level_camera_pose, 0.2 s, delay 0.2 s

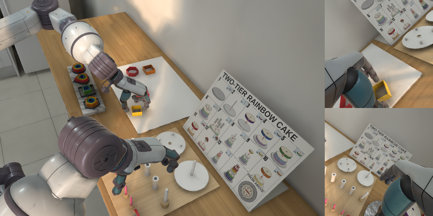R -14 585 352, 0 100 0, 84 0 54, 119, tips 21 -14 152, 30 130 154, 6 130 155. L -68 812 821, 2 100 0, -98 2 -20, 36, tips 21 -19 154, 21 -97 155, 9 -54 92. Base. Camera 1711, 4 70 71, 100 -6 0
R496646338500600500584500554119t500500500i500500500m500500500 L483703455502600500402502480036t500500500i500500500m500500500 B500500500

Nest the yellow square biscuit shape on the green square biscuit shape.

R497646338500600500584500554119 L483703455502600500402502480034t500497500i500503500
